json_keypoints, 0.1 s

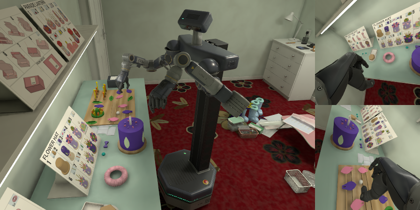R 453 -231 1027, -4 4 -100, 76 66 0, 36, tips 15 12 112, 15 83 114, 6 44 74, -10 41 66, -21 39 59. L 433 359 1220, 0 0 -100, -97 -26 0, 26, tips 15 -18 125, 15 -75 126, 6 -44 74, -10 -40 66, -22 -39 60. Base. Camera 736 1095 1730, -32 -79 -53, -93 38 0
{"right": {"points": [457.4, -235.3, 1146.5, 431.4, -249.0, 1026.9, 473.8, -212.2, 1026.6], "thumb": [15.2, 12.0, 112.1], "index": [14.9, 82.7, 114.1], "middle": [6.0, 43.7, 74.3], "ring": [-9.7, 40.6, 66.0], "little": [-21.2, 38.8, 59.4]}, "left": {"points": [432.8, 359.7, 1340.1, 410.6, 353.3, 1220.1, 455.1, 365.4, 1220.1], "thumb": [14.7, -18.4, 124.6], "index": [14.8, -75.2, 125.5], "middle": [6.4, -43.8, 74.4], "ring": [-9.6, -39.9, 65.9], "little": [-21.7, -39.0, 59.6]}, "base": [0.0, 0.0, 0.000]}

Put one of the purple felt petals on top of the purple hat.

{"right": {"points": [461.7, -239.3, 1084.0, 438.3, -256.8, 964.3, 470.6, -211.7, 964.3], "thumb": [15.2, 12.0, 111.1], "index": [14.9, 81.7, 112.1], "middle": [7.0, 43.7, 74.3], "ring": [-9.7, 39.6, 66.0], "little": [-21.2, 39.8, 59.4]}, "left": {"points": [432.5, 359.7, 1340.2, 410.2, 353.4, 1220.2, 455.0, 365.5, 1220.2], "thumb": [14.8, -18.0, 124.5], "index": [14.7, -75.1, 125.5], "middle": [6.4, -43.8, 73.8], "ring": [-9.6, -39.9, 65.6], "little": [-21.5, -39.0, 59.7]}, "base": [0.0, 0.1, 0.000]}
